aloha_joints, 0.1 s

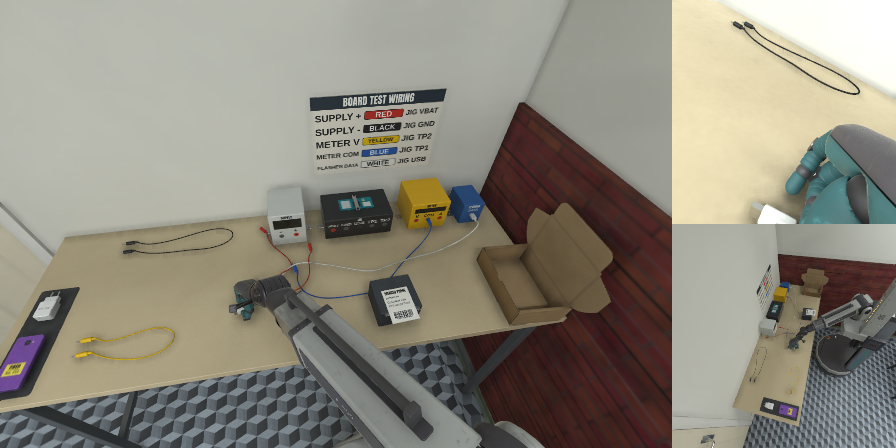R joints -39 71 66 19 -32 3, 502 452 1, -18 29 -94, 87 50 -1, 12, tips 18 26 104, 18 69 106, 6 36 87, -8 31 78, -18 32 70. Torso joints 688. Base. Head 0 46. Camera 34 172 849, 69 0 -72, 0 -100 0
[-0.683, 1.231, 0.066, 0.334, -0.562, 0.055, 0.13, 0.018, 0.026, 0.104, 0.018, 0.069, 0.106, 0.006, 0.036, 0.087, -0.008, 0.031, 0.078, -0.018, 0.032, 0.070, 0.688, 0.000, 0.000, 0.000, 0.000, 0.804]

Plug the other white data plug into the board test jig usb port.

[-0.680, 1.235, 0.072, 0.334, -0.565, 0.054, 0.13, 0.018, 0.026, 0.104, 0.018, 0.069, 0.105, 0.006, 0.035, 0.086, -0.008, 0.031, 0.078, -0.018, 0.032, 0.070, 0.688, 0.000, 0.000, 0.000, -0.002, 0.804]
